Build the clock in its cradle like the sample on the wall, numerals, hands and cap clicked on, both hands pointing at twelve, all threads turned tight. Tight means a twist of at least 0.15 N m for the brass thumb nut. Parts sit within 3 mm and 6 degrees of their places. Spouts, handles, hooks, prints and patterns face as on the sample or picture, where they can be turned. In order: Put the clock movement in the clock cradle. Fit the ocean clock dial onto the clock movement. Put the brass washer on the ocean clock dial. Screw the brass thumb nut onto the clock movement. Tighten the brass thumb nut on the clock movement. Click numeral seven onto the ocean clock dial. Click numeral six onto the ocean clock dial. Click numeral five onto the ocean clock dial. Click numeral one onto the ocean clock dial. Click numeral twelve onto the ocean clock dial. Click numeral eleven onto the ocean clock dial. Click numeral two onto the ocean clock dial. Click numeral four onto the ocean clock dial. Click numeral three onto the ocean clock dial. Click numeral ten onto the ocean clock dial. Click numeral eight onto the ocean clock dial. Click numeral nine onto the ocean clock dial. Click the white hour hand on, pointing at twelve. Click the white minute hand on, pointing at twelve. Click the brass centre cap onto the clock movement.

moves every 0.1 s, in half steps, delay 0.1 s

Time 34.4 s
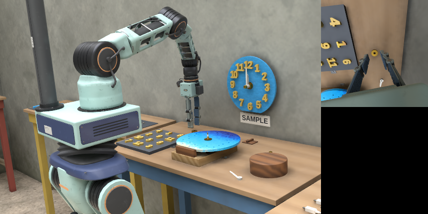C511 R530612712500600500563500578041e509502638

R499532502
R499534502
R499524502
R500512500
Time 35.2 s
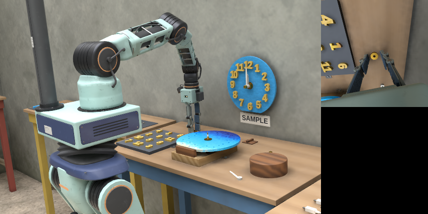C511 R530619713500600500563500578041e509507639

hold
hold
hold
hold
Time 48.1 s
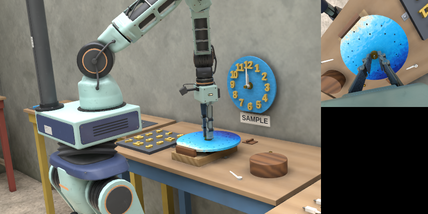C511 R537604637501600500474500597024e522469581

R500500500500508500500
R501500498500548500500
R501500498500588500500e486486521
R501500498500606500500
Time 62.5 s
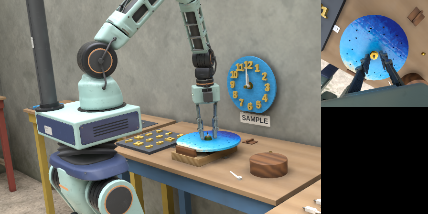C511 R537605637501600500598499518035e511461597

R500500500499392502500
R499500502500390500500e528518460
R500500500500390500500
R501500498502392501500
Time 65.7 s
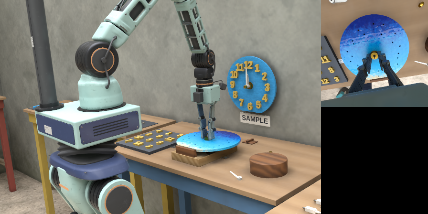C511 R536605637500600500562500421023e507459604

R500500500500608500500
R500502500498608499500
R500502500499608498500
R502502499499608498500
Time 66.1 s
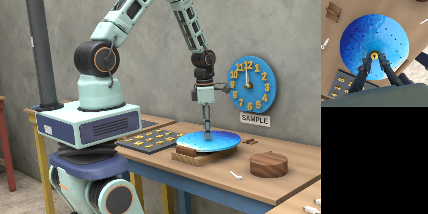C511 R536605637500600500484500401023e502459611

R502500499498606499500
R502500499498608499500
R502500499498608499500
R502502499499608498500
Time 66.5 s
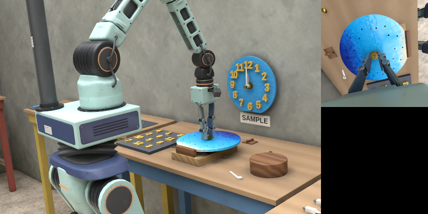C511 R536605637500600500416500445023e496459619

R502502499499606498500
R502500499498606499500
R503500497498608499500e477510529
R503500497499608498500
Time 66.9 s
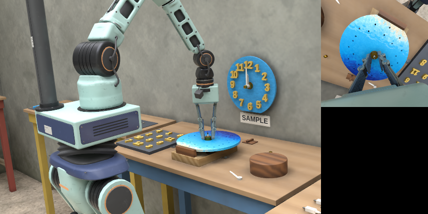C511 R536605637500600500403500523023e491461626

R503500497499608498500
R503500497498608499500
R503500497498602499500
R503500497499564498500
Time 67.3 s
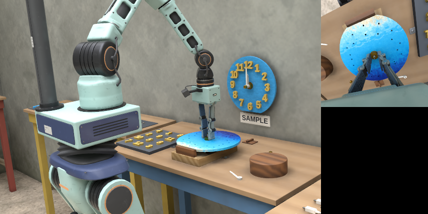C511 R536605637500600501451499587023e485464632

hold
hold
hold
R503500497498502499512
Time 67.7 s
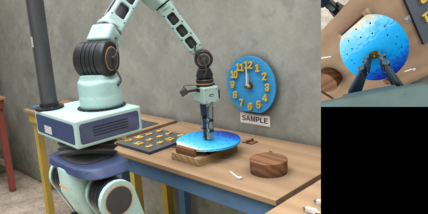C511 R537605637500600500467500594024e483465635

hold
hold
hold
R498494499500500500505
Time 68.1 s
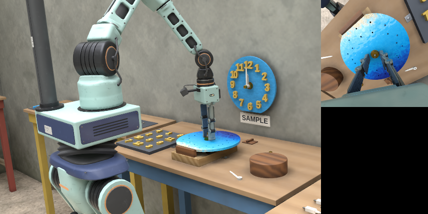C511 R537605637501600500468500595036e483466635

R498478499
R492456506500494500500
R480438513500486500500
R457442527500470500500
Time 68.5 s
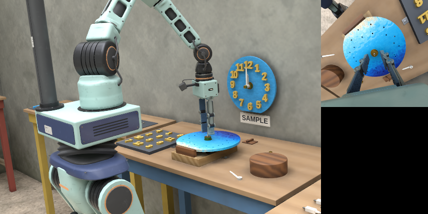C511 R536598638501600500465500594041e480462634

R427464543499450502500
R409486557498436501500
R401496561498430501500
R399500562499428502500
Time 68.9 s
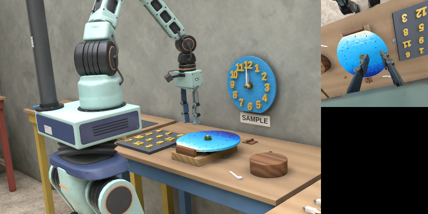C511 R519591648501600500431501573041e468454630

R399502560502430501500
R398500564502428501500
R398500564499428502500
R398500564499428502500
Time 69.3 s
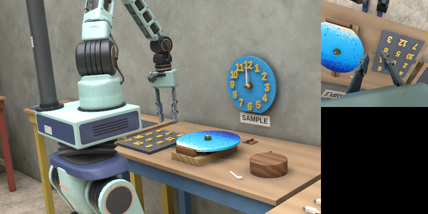C511 R497591662501600500404501526041e457451629

R401500563499430502500
R396500564499428502500
R399502560501430502500
R404514560501432502500
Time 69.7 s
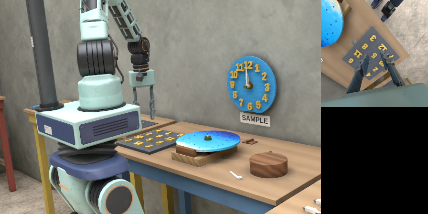C511 R475591676501600499404500472041e448452630

R414536552499440502500
R436558540499456502500
R462572522502474501500
R485566508502490501500
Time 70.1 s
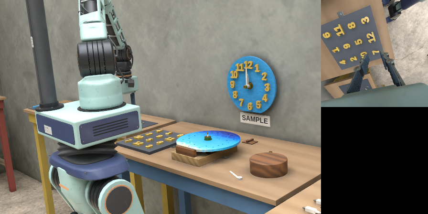C511 R459600687500600499423500437041e442459637

R498544501
R502524501
R502510501502500501500
hold
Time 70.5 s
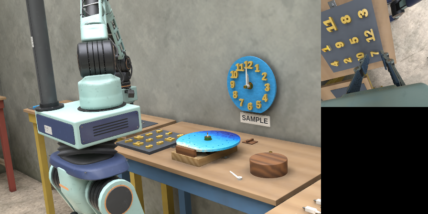C511 R458609687500600499424500435041e443465643

R500502500
hold
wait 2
R500514500
R499530502
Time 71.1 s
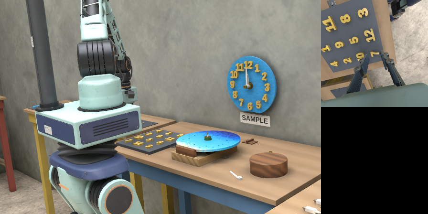C511 R458609687500600500424500435041e443466643

R499530502
R499522502
R498512499
R498506499
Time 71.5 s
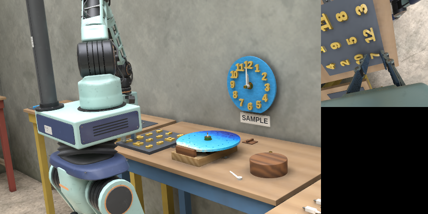C511 R458615688500600500424500435041e443470646

R500502500
R500500500499500502460
hold
hold
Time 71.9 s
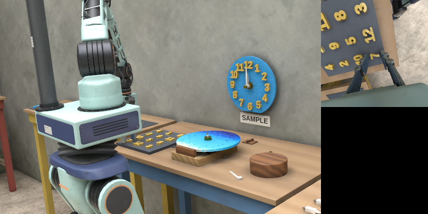C511 R457616688500600500424500435041e444470647

hold
hold
hold
hold
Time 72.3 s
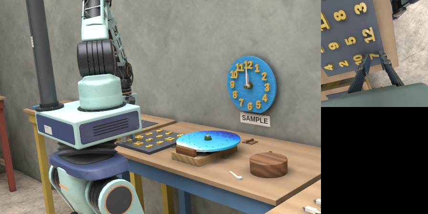C511 R457616688499600500424499435030e444470647

hold
R500484500
R502462499
R509430492
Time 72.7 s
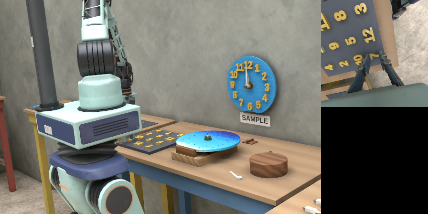C511 R457615688499600500424499435029e444469646

R520410483
R545424459
R570450437
R587478423
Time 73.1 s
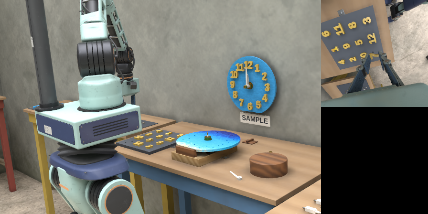C511 R462598683500600500424500435029e445457636

R593494417
R592502414
R593504415e566484467
R591504416e566488467
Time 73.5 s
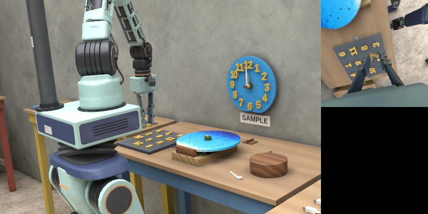C511 R482596665499600500424499435029e458450628

R591504416
R591502416
R588504419
R577510429
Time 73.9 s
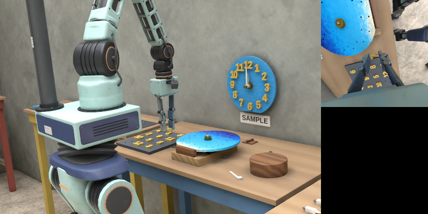C511 R502597646499600500424499435029e473448620

R562516443
R537522467
R514524487
R502518499
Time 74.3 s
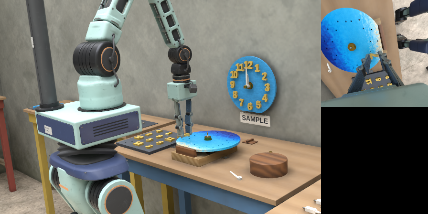C511 R515600633499600500424499435029e484450615

hold
R500502500
hold
hold
hold
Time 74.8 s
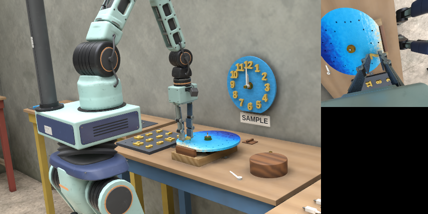C511 R515602633500600499424500435029e486452617

R498502501500502500500
R496506505500504500500
R496510505
R499510502
R502512501
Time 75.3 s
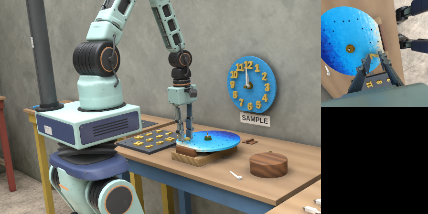C511 R515603634500600499423499436029e486453618

R502512501
R501516502
R501522502
R503526503
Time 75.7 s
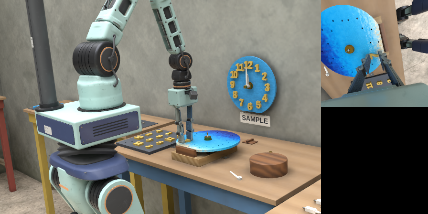C511 R515605634500600499423500436029e487454619

R503530503
hold
R503524503
R501514502
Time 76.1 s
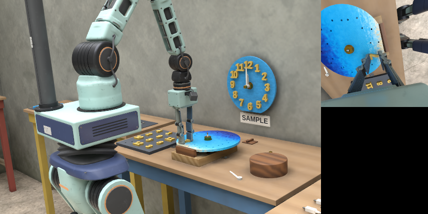C511 R515606634500600500423500436029e489454619

R502504501
R501498498500498500500
R501494496500496500500
hold
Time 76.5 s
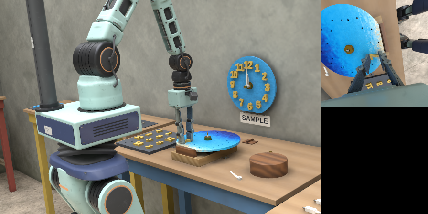C511 R515606634500600500424500436029e488454618

R500494500
hold
hold
hold
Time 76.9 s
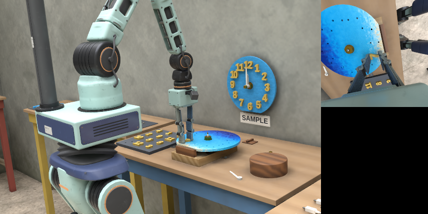C511 R515605633499600500424499435029e488454618

R500502500
R500506500500500500510
hold
hold
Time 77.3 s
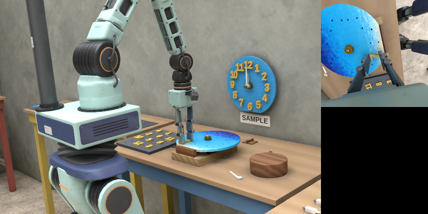C511 R515606633499600499424499435037e488454618

hold
R500498500
R499484502
R498470508
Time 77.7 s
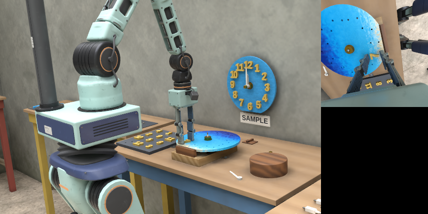C511 R515605633499600500424499435039e488454618

R497468532500500500503
R498478564
R495490596
R493498619
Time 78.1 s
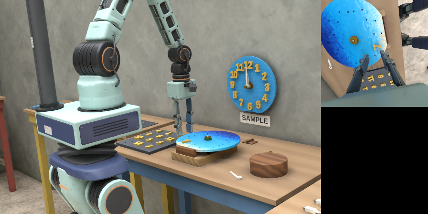C511 R515599643499600500424499435043e482452619

R492500629501498498500
R492500627
R493500625
R492506622e492548550
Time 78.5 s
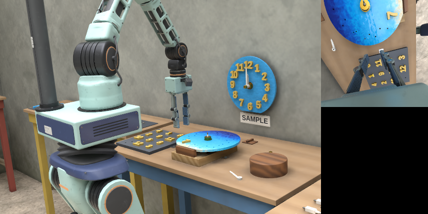C511 R513599671500600499425499434043e476459632

R492528600
R495550567
R499548533
R502534509
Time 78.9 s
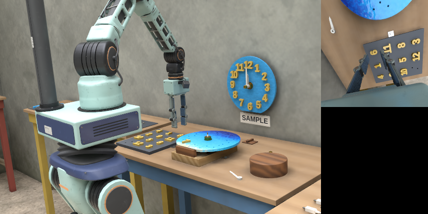C511 R512606690500600499425499434043e475471643

R502518499
R501508498
R500504500
hold
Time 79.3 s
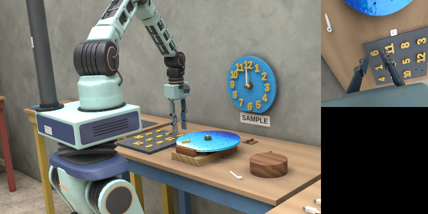C511 R512609691500600500425500434043e476474645

hold
hold
R501514498500502500500
R501528498
R501530498
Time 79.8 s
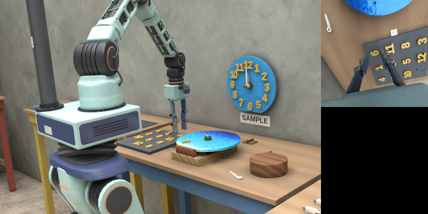C511 R513611690500600500424500435043e476475645

R502522501
R500512500
R500506500
hold
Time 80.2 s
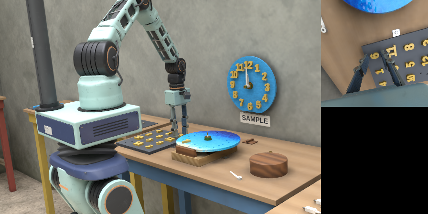C511 R513616690500600500424500435043e478479647

hold
R500500500500500500460
R500500500500500500460
R500500500500500500460
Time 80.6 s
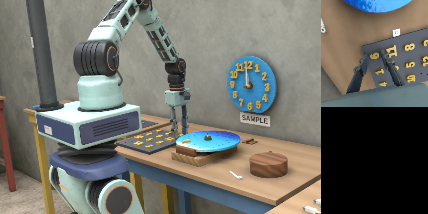C511 R513616690500600500424500435040e478479647

R500500500500500500464
hold
hold
hold
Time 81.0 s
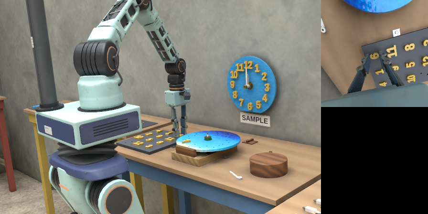C511 R513616690500600500424500435030e478479647

hold
R500482500
R501460498
R501430488
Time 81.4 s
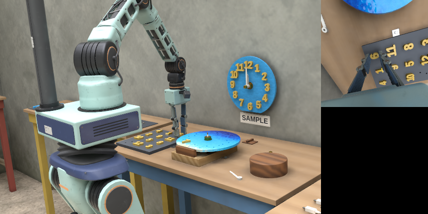C511 R513613690500600500424500435029e477478646

R504410472
R508422436
R513454404
R515482384
